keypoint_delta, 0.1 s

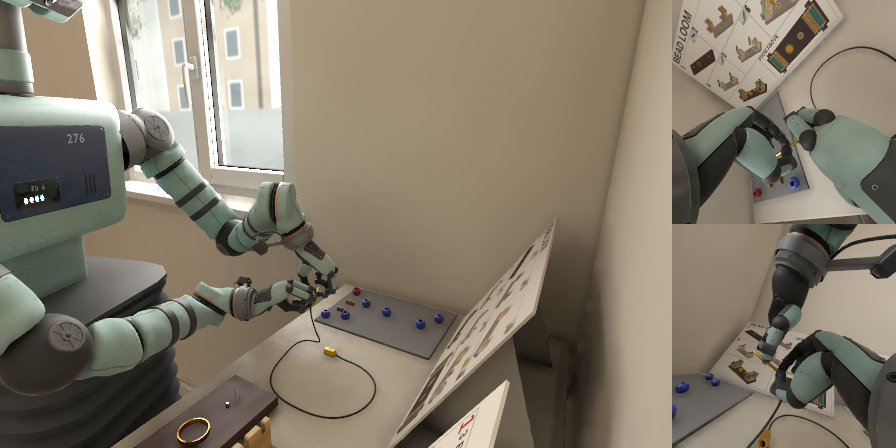R -43 342 647, 86 47 19, 51 -75 -42, 0, tips 15 31 90, 16 43 91, 5 36 61. L -40 335 672, -12 97 21, -96 -17 22, 0, tips 15 -33 90, 16 -44 92, 5 -37 53. Base. Camera 1242, 0 27 96, 100 0 0

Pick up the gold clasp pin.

R500500500t501506497i501493497m500500497 L500500500t501491495i502509493m500500500 B500500500
